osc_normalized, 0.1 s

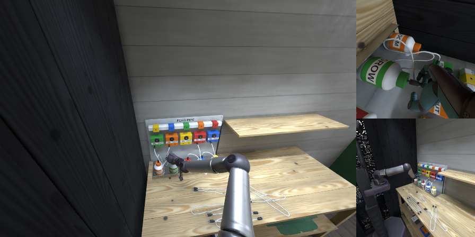R 759 84 170, 85 -24 -47, 27 96 0, 20, tips 16 22 106, 17 72 108, 7 43 75, -10 41 66, -22 39 60. Base. Camera 32 141 929, 87 -11 -47, -13 -99 0

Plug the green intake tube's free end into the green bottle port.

[0.001, 0.003, 0.003, 0.000, 0.000, 0.000, 0.57, 0.000, 0.000, 0.000, 0.000, 0.000, 0.000, 0.000, 0.000, 0.000, 0.000, 0.000, 0.000, 0.000, 0.000, 0.000, 0.000, 0.000, 0.000]
